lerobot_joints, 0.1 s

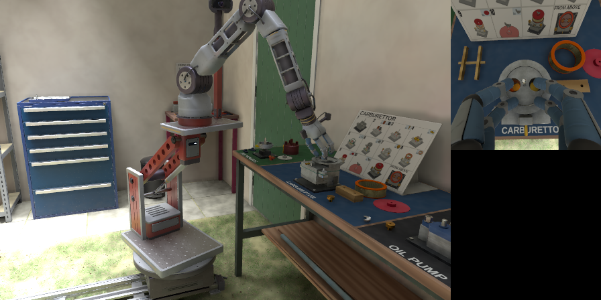R joints -13 44 111 -105 -27 143, 767 238 135, 17 49 -86, 94 -33 0, 32, tips 18 -27 146, 18 21 145, -18 21 145, -18 -21 145. Torso joints 520. Base. Camera 1515 -885 473, -75 62 -25, 63 77 1
{"j1.pos": -12.8, "j2.pos": 44.4, "j3.pos": 110.7, "j4.pos": -105.0, "j5.pos": -26.8, "j6.pos": 142.9, "grip.pos": 25, "thumb_x.pos": 18.4, "thumb_y.pos": -27.3, "thumb_z.pos": 145.8, "index_x.pos": 18.4, "index_y.pos": 20.6, "index_z.pos": 145.4, "middle_x.pos": -18.4, "middle_y.pos": 21.4, "middle_z.pos": 145.3, "ring_x.pos": -18.4, "ring_y.pos": -20.9, "ring_z.pos": 145.4, "t1.pos": 520.1, "forward.pos": 0.0, "left.pos": 0.0, "turn_left.pos": 0.0}

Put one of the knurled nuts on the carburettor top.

{"j1.pos": -10.4, "j2.pos": 42.8, "j3.pos": 111.0, "j4.pos": -106.1, "j5.pos": -26.0, "j6.pos": 142.5, "grip.pos": 23, "thumb_x.pos": 18.4, "thumb_y.pos": -24.1, "thumb_z.pos": 146.7, "index_x.pos": 18.4, "index_y.pos": 20.0, "index_z.pos": 146.6, "middle_x.pos": -18.4, "middle_y.pos": 19.9, "middle_z.pos": 146.5, "ring_x.pos": -18.4, "ring_y.pos": -20.9, "ring_z.pos": 146.6, "t1.pos": 520.1, "forward.pos": -0.1, "left.pos": -0.2, "turn_left.pos": 0.0}
